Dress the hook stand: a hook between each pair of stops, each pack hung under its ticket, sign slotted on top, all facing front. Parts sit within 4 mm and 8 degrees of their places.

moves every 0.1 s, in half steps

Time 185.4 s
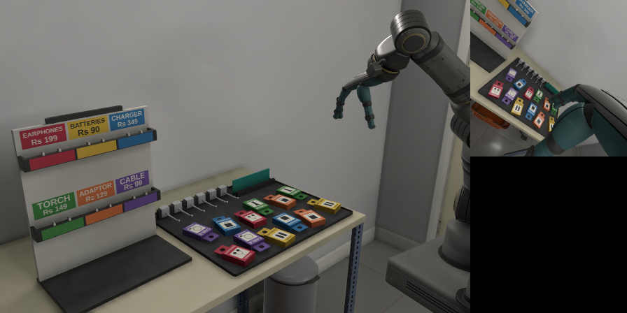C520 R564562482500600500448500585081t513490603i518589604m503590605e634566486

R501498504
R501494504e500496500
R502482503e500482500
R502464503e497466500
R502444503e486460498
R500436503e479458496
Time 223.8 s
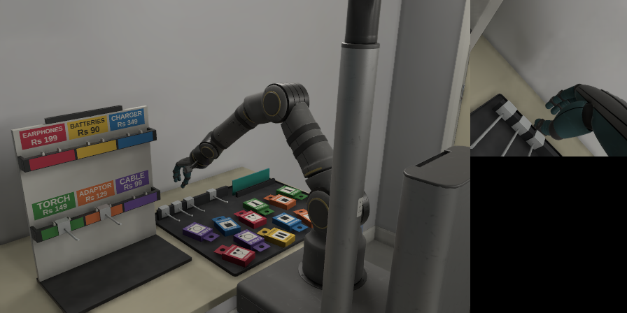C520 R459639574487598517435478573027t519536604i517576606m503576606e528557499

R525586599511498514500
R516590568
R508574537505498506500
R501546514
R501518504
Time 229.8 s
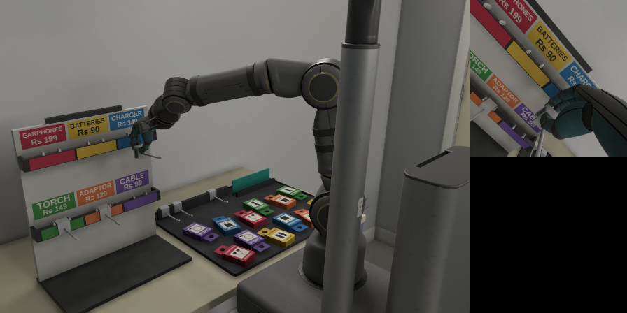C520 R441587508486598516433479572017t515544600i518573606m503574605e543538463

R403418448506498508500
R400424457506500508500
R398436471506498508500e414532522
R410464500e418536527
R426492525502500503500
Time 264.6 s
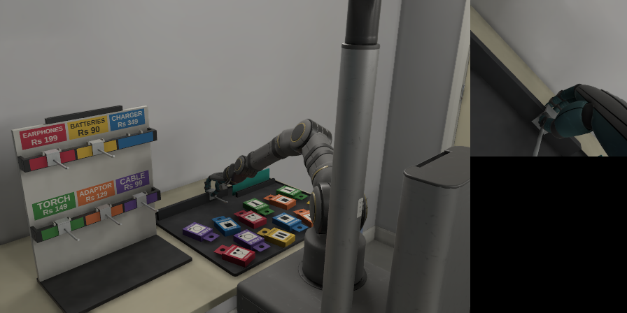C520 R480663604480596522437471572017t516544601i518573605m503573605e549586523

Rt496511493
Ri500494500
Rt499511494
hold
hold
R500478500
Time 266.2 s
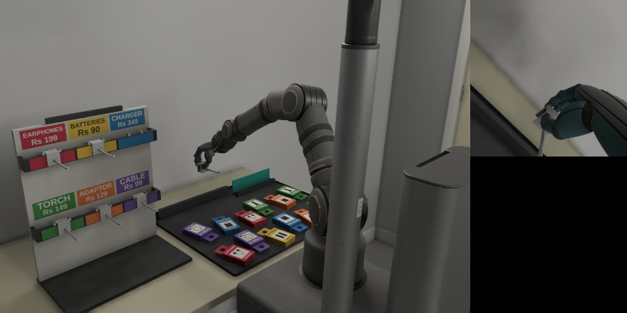C520 R473629588488597519437477574017t513544600i518572605m503573605e540558506

R469398398497504492500
R472400396
R475402394499502496500
R479404393498500497500
R480406390498500497500
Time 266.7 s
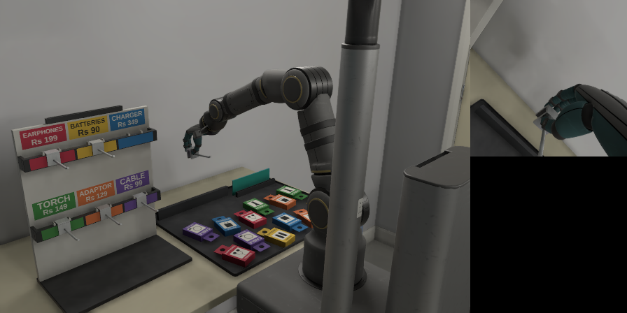C520 R468609566491598518437480575017t513544600i518572605m503574605e538544484

R484408389
R483410388
R482412386500500500500
R479414386501500502500
R470416387501498504500
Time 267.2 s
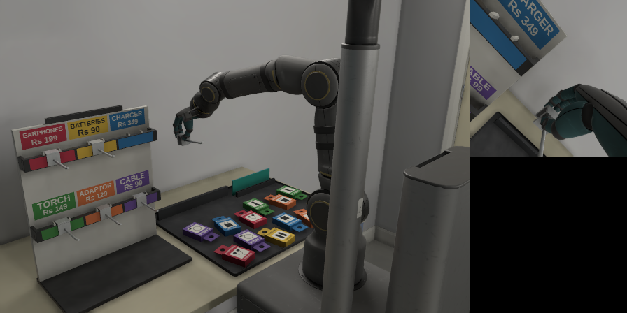C520 R464590542491598518437480575017t513544600i518572605m503574605e546539467

R458420391502496506500
R439426399502494506500
R419432409503492508500
R402444423503490510500
R394456442503490510500
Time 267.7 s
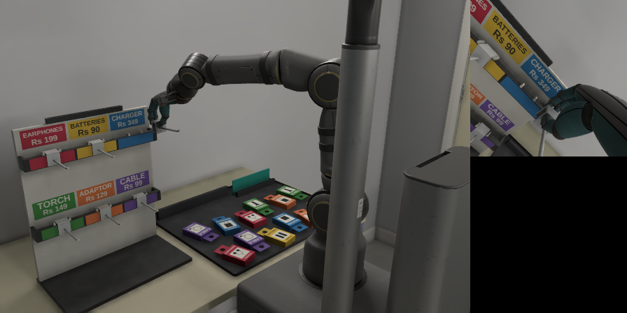C520 R449576522485597520435475572017t513544600i518572605m503574605e548538462

R403480481502492509500
R421500515
R452510529
hold
hold
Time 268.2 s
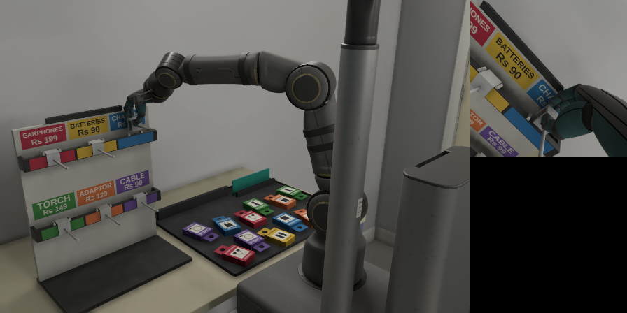C520 R436575523482596520434473570017t513544600i518572605m503574605e538540469

R501498502501500502500
hold
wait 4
R502500503
hold
hold
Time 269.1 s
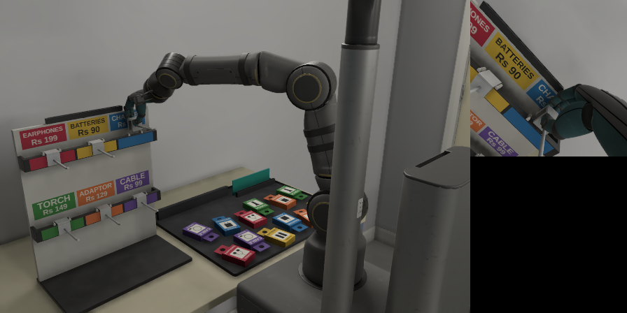C520 R436575523481596520434472570017t513544600i518572605m503574605e538540469

hold
hold
R495504504500508500500
R489510506503516500500
R489516506
R494520505
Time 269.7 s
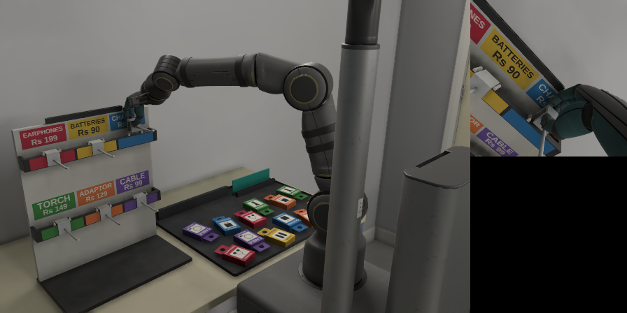C520 R435577524482596522438472573017t513544600i518572605m503574605e536541469

R498522501
R501524502
R501526502
R501528502
R501528502
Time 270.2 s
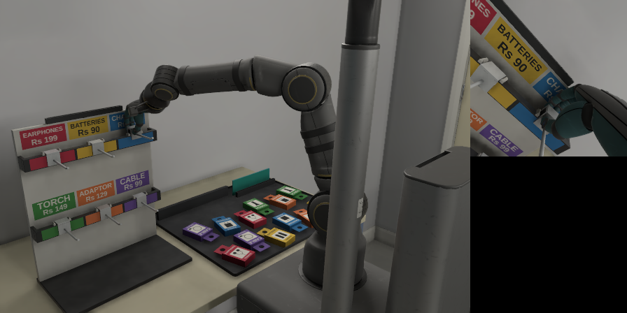C520 R435582524482596523439471574017t513544600i518572605m503574605e535541469

R501526502
R500518503
R500510503
hold
hold
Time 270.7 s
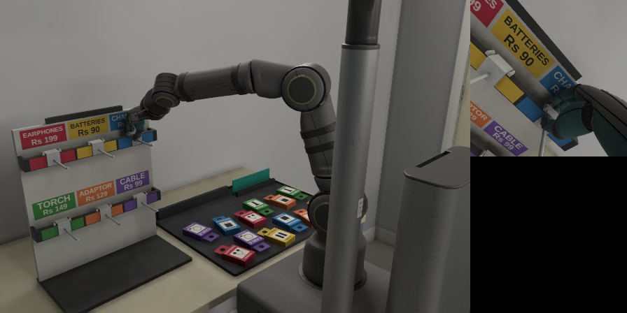C520 R435585524482596523439471574017t513544600i518572605m503574605e535541469

hold
Rt502489504i500504500m500503500
Rt502488505i500505500m500505500
R501500502t502488504i500506499m500506500
Rt502491503i500503500m500503500
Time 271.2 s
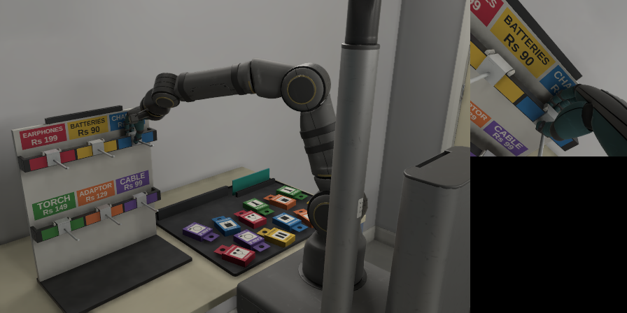C520 R435586524482596523439471574030t515534604i518577605m503576605e535541469

Rt503498501i500499500
Rt503501500m500501500
Rt502503499m500499500
Rm500498500
Rm501497500
Rt500501500m500499500
Rt500502499
Rm500501500
hold
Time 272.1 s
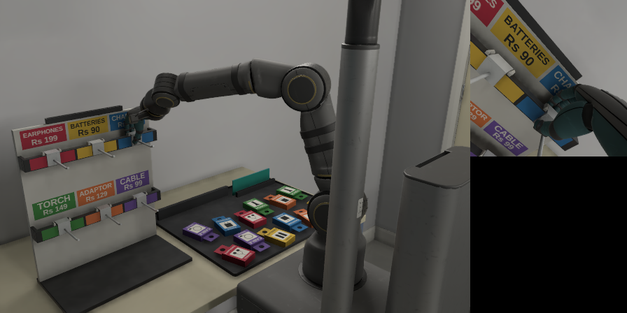C520 R435586524482596523439471574028t518535604i518576605m503576605e535541469

Rt501501499m500501500
R503488500
R506468498
R514450489t500501500
R523446478
R533454468
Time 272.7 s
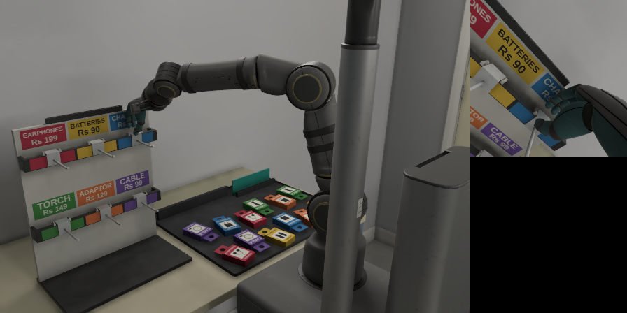C520 R437578521482596523439471574027t519537603i518576605m503576605e537540468

R540466460
R537476462
hold
hold
R503500500
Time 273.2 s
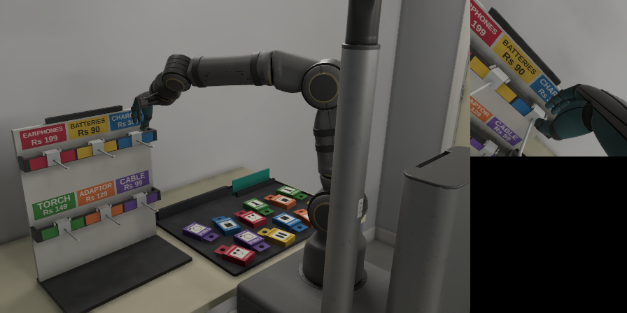C520 R443575516482596523439471574027t519537603i518576605m503576605e544539463

hold
hold
R521498544496512501500t497487502i500489500m500489500
R542498589494524502500t494471501i500495500m500495500
R563506623491532504500t494467501i500502500m500502500
R572516629491534504500t496474500i500509500m500509500
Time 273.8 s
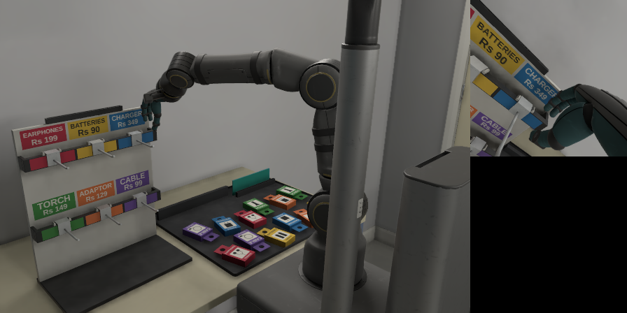C520 R448575526484596522447473580044t514515605i518571605m503571605e544539465

R577530625489534506500
R580542620490536503500
R582550616490536503500
R583554610488534501500
R585560606490534503500
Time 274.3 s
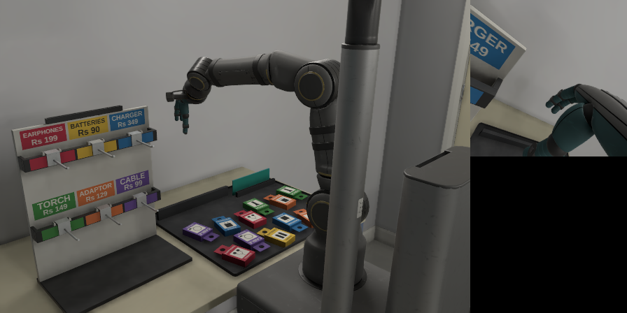C520 R464583550486597518469479593065t512501605i518578605m503578605e542540470

R587562602490534503500
R590566600490534503500
R591566597490534503500e494512545
R591568594491532504500
R594570592491532504500
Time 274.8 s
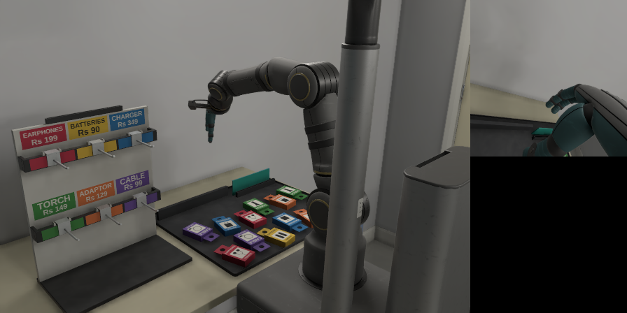C520 R482597571488598513493486599065t512500605i518578605m503578605e540542478

R596572591492532503500
R598572587492534503500
R598574584494534505500
R599574581494532505500
R599574578495532504500
